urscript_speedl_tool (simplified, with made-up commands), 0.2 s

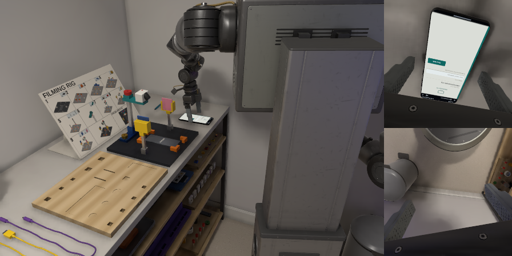R 420 659 984, 0 100 4, -100 0 7, 110. L 1 677 1379, 13 99 -5, 39 0 92, 100. Base. Camera 703, -1 48 88, 100 2 0

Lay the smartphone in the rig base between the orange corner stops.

right: speedl(in_tool([0.000, 0.000, 0.000, 0.00, 0.00, 0.00]), a=5)
right: rq_move(0)
left: speedl(in_tool([-0.001, 0.000, 0.050, 0.00, 0.00, 0.00]), a=5)
left: rq_move(24)
set_base([0.000, 0.000, 0.00])
